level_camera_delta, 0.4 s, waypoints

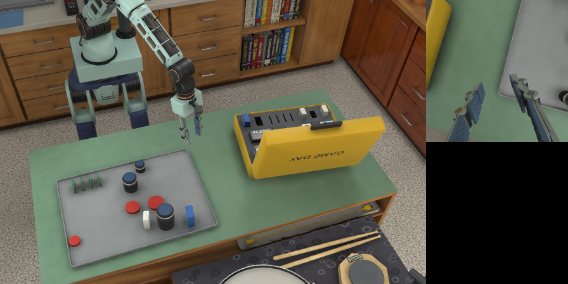R -48 1268 1187, 12 99 -8, -67 2 -75, 49. Base. Camera 2294, 2 74 67, 100 -2 0

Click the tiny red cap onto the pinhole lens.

R385508446494550511500 B500500500
